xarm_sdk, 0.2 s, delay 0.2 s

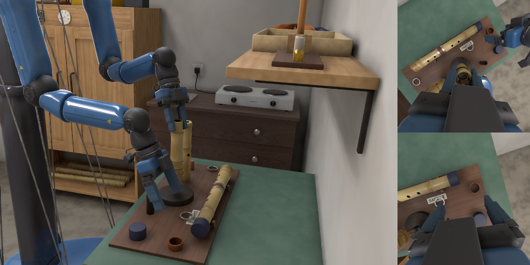R 561 -273 133, 42 -5 -91, -12 -99 0, 94. L 519 -61 267, 32 -29 -90, -68 -74 0, 33. Base. Camera 854 -1107 623, -23 92 -32, 97 26 4
right.set_servo_cartesian([561.4, -273.2, 133.2, 180.0, -25.1, -6.8])
right.set_gripper_position(850)
left.set_servo_cartesian([518.7, -61.3, 267.3, -179.8, -25.4, -42.6])
left.set_gripper_position(297)
base.move(0.0, 0.0, 0.0)

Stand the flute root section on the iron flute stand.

right.set_servo_cartesian([561.2, -273.2, 133.3, 179.9, -25.2, -6.7])
left.set_servo_cartesian([518.4, -62.1, 238.9, -179.8, -25.4, -42.6])
left.set_gripper_position(0)
base.move(0.0, 0.1, 0.0)
